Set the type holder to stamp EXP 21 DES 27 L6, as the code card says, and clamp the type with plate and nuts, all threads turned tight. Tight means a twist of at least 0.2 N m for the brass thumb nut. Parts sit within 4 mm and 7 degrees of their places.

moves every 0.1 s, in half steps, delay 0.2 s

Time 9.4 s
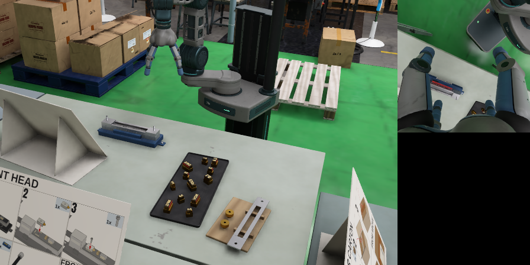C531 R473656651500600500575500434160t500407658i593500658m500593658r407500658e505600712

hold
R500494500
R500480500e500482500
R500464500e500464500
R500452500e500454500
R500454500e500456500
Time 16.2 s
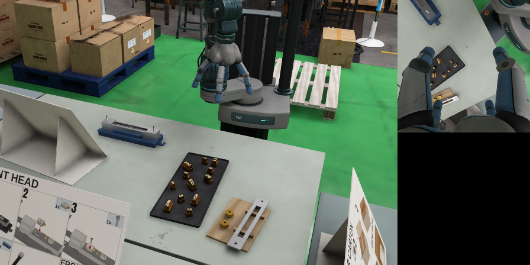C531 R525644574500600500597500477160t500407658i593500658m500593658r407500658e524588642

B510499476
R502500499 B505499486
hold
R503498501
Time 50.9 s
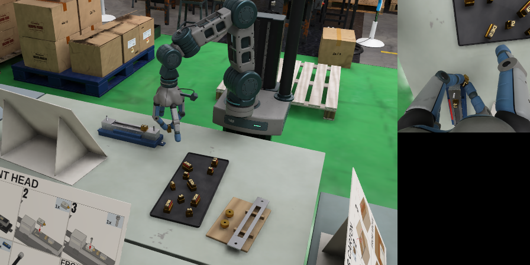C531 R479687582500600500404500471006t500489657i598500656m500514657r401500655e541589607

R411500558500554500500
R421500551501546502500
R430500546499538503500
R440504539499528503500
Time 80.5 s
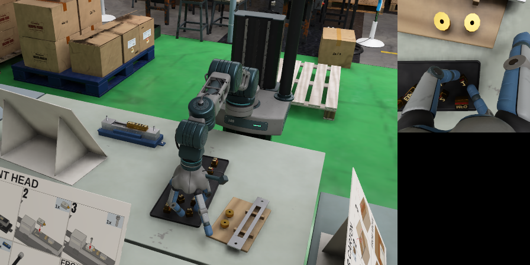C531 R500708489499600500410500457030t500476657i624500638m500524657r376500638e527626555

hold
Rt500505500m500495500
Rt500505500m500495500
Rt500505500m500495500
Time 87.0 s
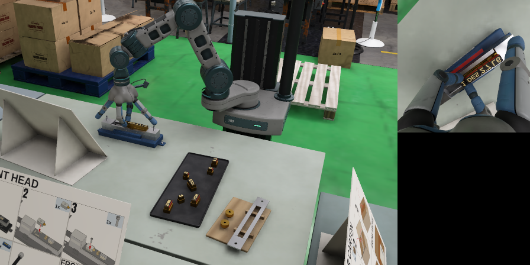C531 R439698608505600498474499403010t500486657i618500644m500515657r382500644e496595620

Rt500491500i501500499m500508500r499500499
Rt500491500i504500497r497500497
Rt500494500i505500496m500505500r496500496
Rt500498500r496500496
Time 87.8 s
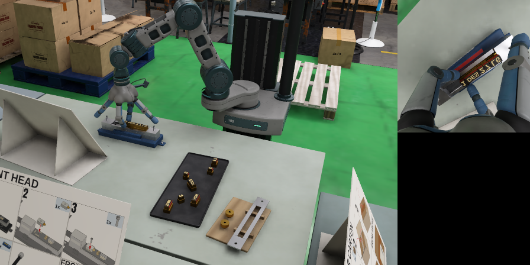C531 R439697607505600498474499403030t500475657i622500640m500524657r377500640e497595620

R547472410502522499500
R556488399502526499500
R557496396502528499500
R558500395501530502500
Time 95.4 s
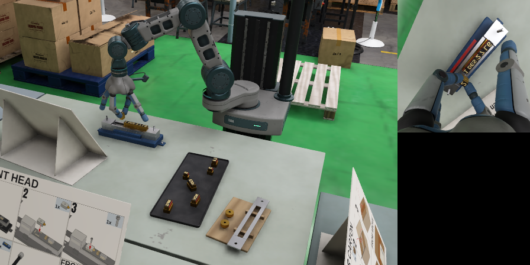C531 R435690608501600500451500413010t500486656i609500650m500515656r403500656e500594619

hold
Ri503500498r493500496
Rr492500496
Rr492500496
Ri503500498r492500495
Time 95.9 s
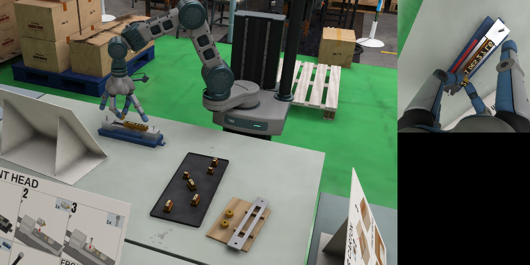C531 R435690609501600500451500413010t500486656i610500650m500515656r400500655e500594619

Ri503500498r492500495
Ri503500498r492500495
Ri503500498r492500495
Ri503500498r494500496
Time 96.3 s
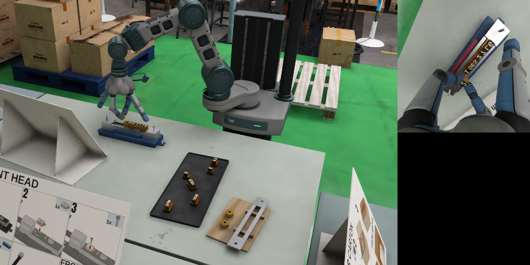C531 R435690609501600500451500413010t500486656i613500647m500515656r390500649e500594619

hold
hold
R498512501498500497500
R499524503497500495500
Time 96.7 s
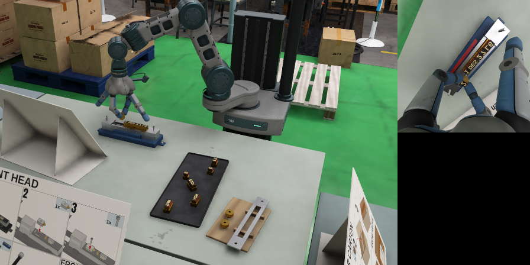C531 R435690609501600500451500413010t500486656i616500645m500515656r383500644e500594619

R498530504
R500530500
R502524499
R502518499
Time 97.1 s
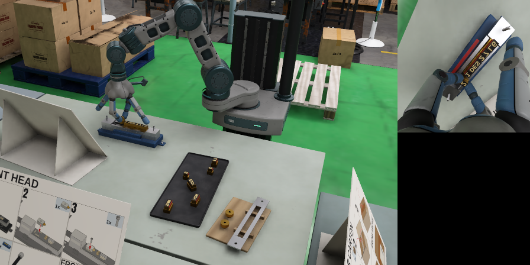C531 R435695609503600499451500413010t500486656i616500645m500515656r383500644e496596619

R504510499
R506502498
hold
R502500499
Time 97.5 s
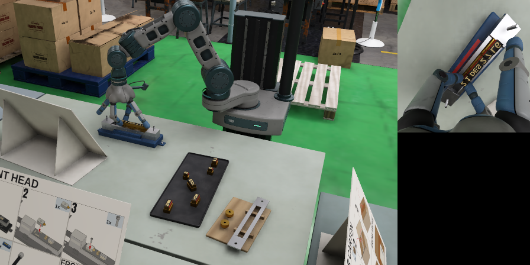C531 R435699609503600498451500413010t500486656i616500645m500515656r383500644e495597619

hold
hold
hold
hold
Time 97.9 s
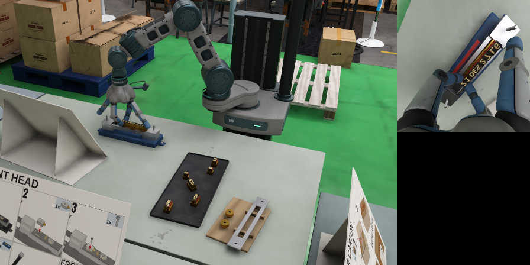C531 R436699609503600498451500413010t500486656i616500645m500515656r383500644e495596619

hold
R500488500
R498476501501498502500
R498472501
R498474501501500502500
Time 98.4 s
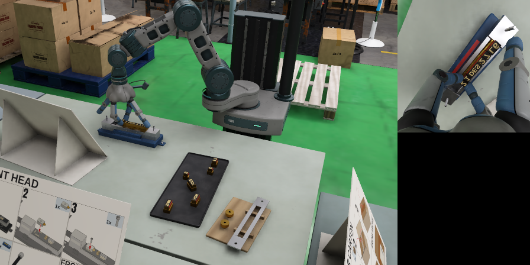C531 R436697609503600499451500413010t500486656i616500645m500515656r383500644e496596619

R498474501501500502500
R498476501502500503500
R500484500
hold
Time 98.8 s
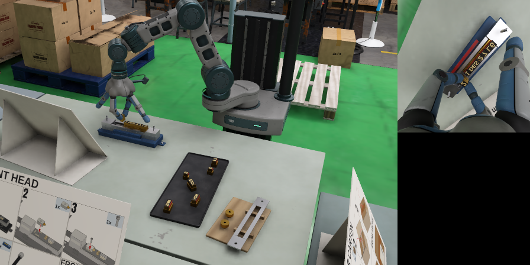C531 R435691609501600500451500413010t500486656i616500645m500515656r383500644e499595619

hold
hold
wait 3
R498510501497500495500
R497522502496500491500
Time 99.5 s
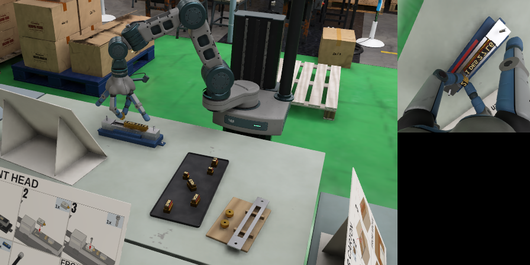C531 R435690609500600500451500413010t500486656i616500645m500515656r383500644e500594619

R496532501
R499532498499500498500
R502524499
R503518501
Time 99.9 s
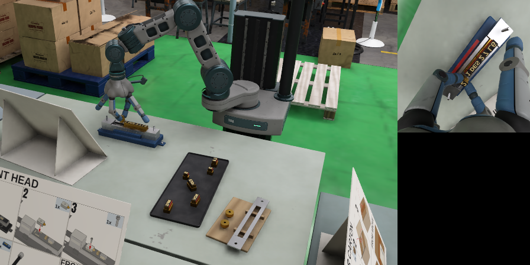C531 R435694609505600499451501413010t500486656i616500645m500515656r383500644e495596620

R504510499
R505502497
R503498498
hold
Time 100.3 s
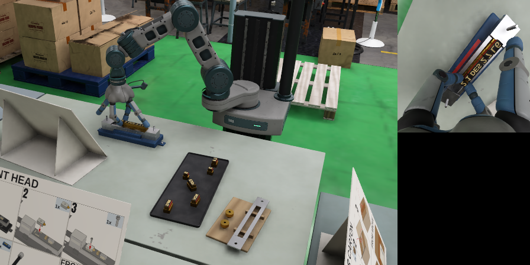C531 R435698609505600498451501413010t500486656i616500645m500515656r383500644e494597619

hold
Rt500505497i501500499m500491495r499500499
R500500500t500501500i501500500m500501500r499500500
Rt500498500m500502500
Rt500496500m500504500
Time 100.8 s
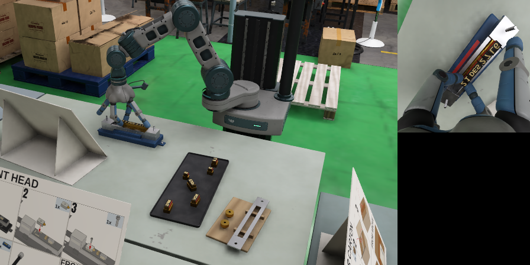C531 R436698609504600498451501413010t500486656i616500645m500515656r383500644e494597619

Rt500492500i502500499m500507500r498500499
Rt500492500i505500496m500507500r496500497
Rt500495501i506500495m500505501r495500496
Ri505500495r495500496
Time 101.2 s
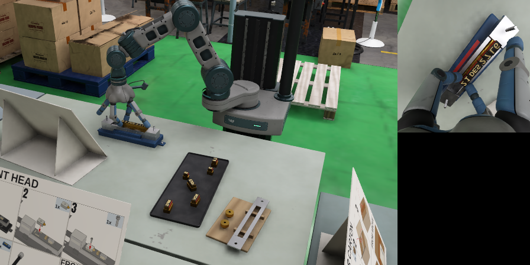C531 R436698609504600498451501413019t500481657i617500645m500519657r382500644e494597619

R503484498
R507456493i502500498r498500498
R524444470500502500500
R549454440500506500500t500499500i501500499
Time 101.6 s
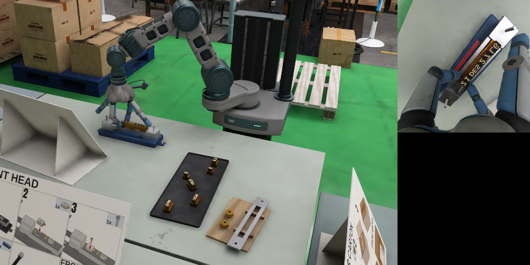C531 R436697609504600498451501413029t500476658i622500640m500524657r377500639e495596619

R567472416500510500500i501500499
R575488406500512500500
R577498405502512499500
R576500403503512501500
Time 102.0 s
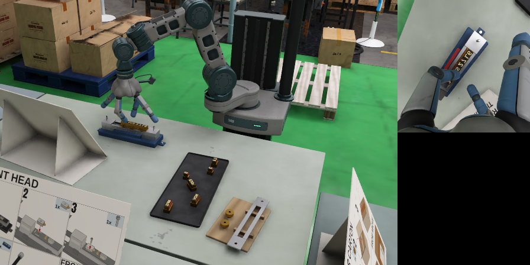C531 R445687597504600498447500415030t500475658i623500639m500524658r376500639e506593615

R577500402501514502500
R578500404500516500500
R577500405500516500500
R576500403500514500500
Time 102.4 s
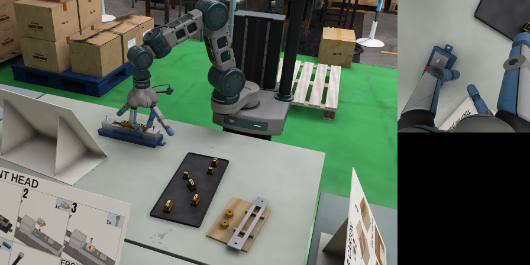C531 R462687576502600499439501421030t500475658i624500638m500524658r376500639e518591607

R577500402498514501500
R577500405499514503500
R577500405501514502500
R575500406500512500500
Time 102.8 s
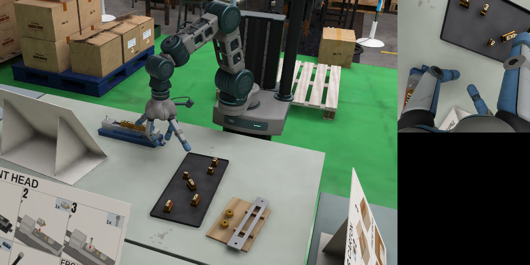C531 R479687555502600499430501429030t500475658i624500638m500524658r376500639e527592598

R570506414498510501500
R563516424498510501500
R547530441500508500500
R530546459500506500500
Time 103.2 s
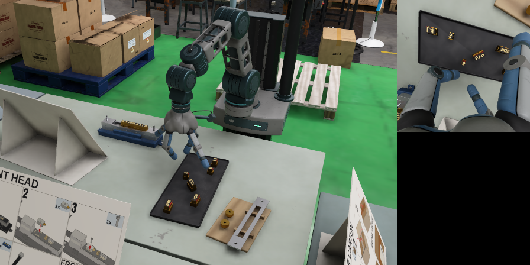C531 R495688535500600500423500436030t500475658i624500638m500524658r376500639e533594588

R516550477
R506544491
R500530500497500499500
R499514503
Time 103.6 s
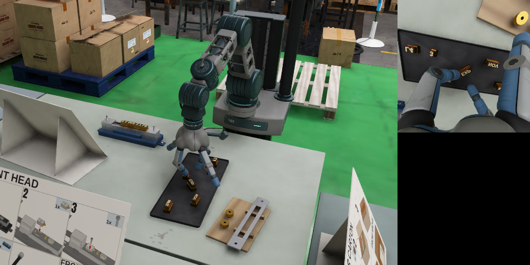C531 R502697525500600501420501440030t500475658i624500638m500524658r376500639e535598580

hold
hold
hold
hold
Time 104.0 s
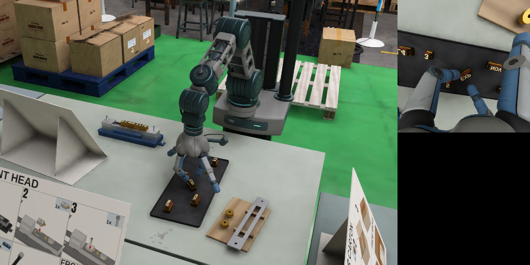C531 R503701525500600500420500440030t500475658i624500638m500524658r376500639e534599579

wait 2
R499510496501500502500
R499522491
R500528493
R501526497
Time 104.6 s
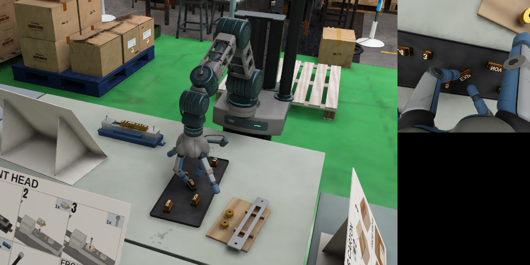C531 R502702524500600500420500440030t500475658i624500638m500524658r376500639e534599578

R500518500
R500512500
R500506500
hold
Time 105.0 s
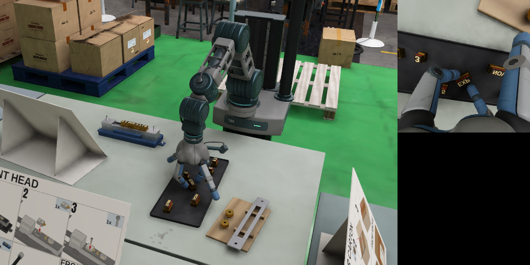C531 R502707523500600500420500440030t500475658i624500638m500524658r376500639e533601575

hold
Rt500505500m500495500
hold
Rt500505500m500495500
Rt500505500m500495500
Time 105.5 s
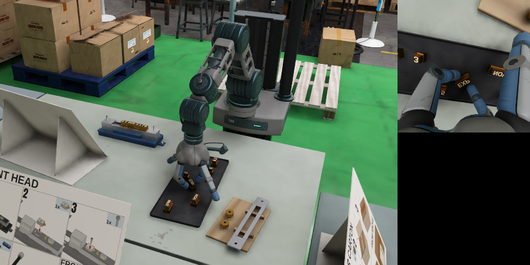C531 R502707523500600500420500440026t500477658i624500638m500522658r376500639e532602575

Rt500505500m500495500
Rt500506500m500495500
Rt500501500m500495500
Rt500503498m500495498
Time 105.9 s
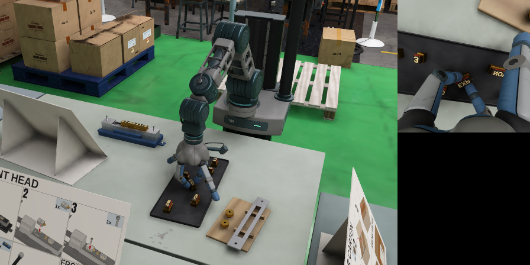C531 R503707523500600500420500440014t500483658i624500638m500517658r376500639e532602575

Rt500508495i498500502m500488493r502500502
Rt500513493i494500505m500482489r506500505
R500482500t500513493i493500506m500481488r507500506
R500450500i493500506r507500506
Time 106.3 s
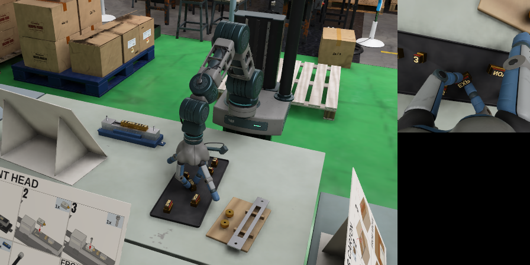C531 R502708523500600500420500440011t500485657i623500639m500515657r377500639e532602575

R490422511500498500500i493500505r507500505
R476408530500494500500i493500505m500482490r507500505
R457422552500490500500i493500505r507500505
R440454572502486499500i493500505r507500505e490480547
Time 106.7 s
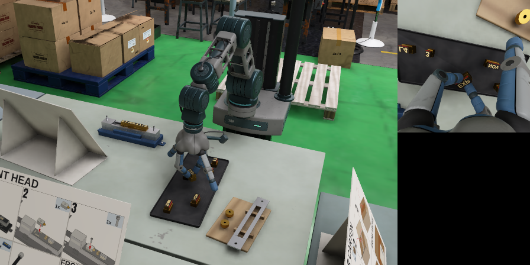C531 R501695525499600500421499439010t500485657i614500646m500514657r386500647e534598579

R427482586502482499500i493500505r507500505
R425494589502480499500i495500503r504500502
R421498592500480500500i499500500r500500499
R423500591501478502500i502500499r496500498
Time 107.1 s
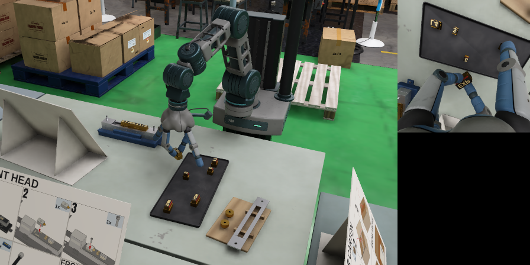C531 R488687541500600500429499430010t500485657i606500652m500514657r394500652e532593590

R425500590503478501500i499500501r498500499
R425498590502478499500i497500502r503500502
R426498591500476500500i501500499r501500500
R426498591501476502500i503500498r499500499
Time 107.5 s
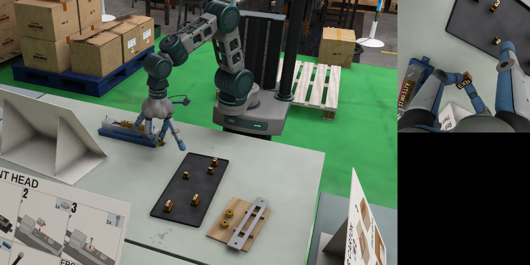C531 R471687561500600500441500419010t500485657i606500652m500514657r392500651e525592599

R425500590501478502500i502500499m500481489r500500499
R423500588500478500500i498500501r504500502
R426498588500478500500i499500501r506500503
R430498586501480502500i501500499r507500504
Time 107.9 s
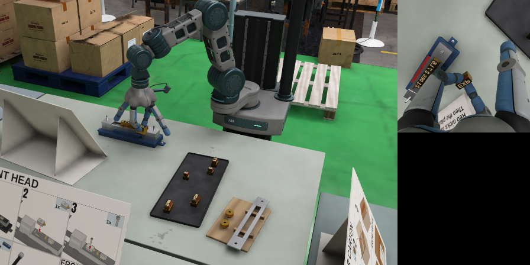C531 R455687581500600499457499410010t500485657i607500652m500514657r394500651e516592607

R434500579501484502500i500500499
R439500571501486502500i502500499r504500502
R448502563502488499500
R457504554500492500500i497500502
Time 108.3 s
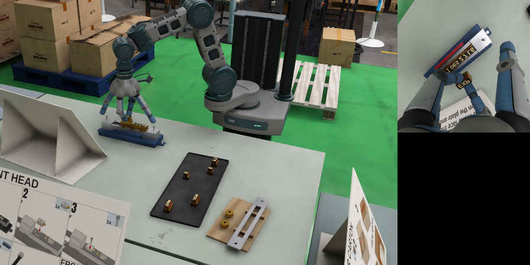C531 R439687599500600499470499405010t500485657i606500652m500514657r401500655e505593615

R465510542501496502500i499500500r501500500
R476516530501498502500i501500499
R485514514i500500499
Rt500512494i496500502
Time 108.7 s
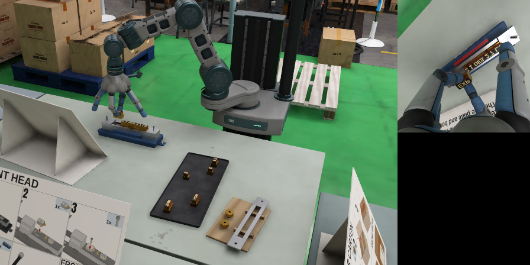C531 R431689610500600500476500403010t500485657i606500652m500514657r403500656e497595620

hold
Ri493500503
hold
Rt500511495i507500496r492500496
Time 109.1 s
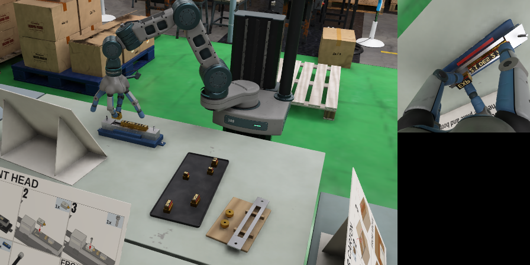C531 R429690611500600500476500403010t500485657i603500653m500514657r403500656e495596621

Ri508500496
Ri508500495r492500496
Ri508500495r492500495
Ri508500495r492500495
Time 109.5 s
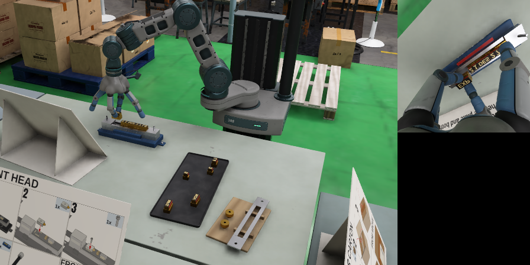C531 R429690611500600500476500403010t500485657i606500651m500514657r397500653e495596621

Ri508500495r492500495
Ri507500495r492500495
Ri504500497r493500494
hold
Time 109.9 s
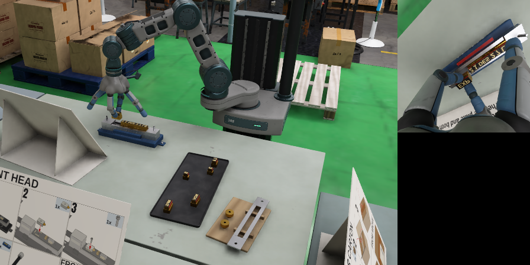C531 R429690611500600500476500403010t500485657i615500645m500514657r388500647e495595621

hold
R499510503500498500500
R499520503
R501520502
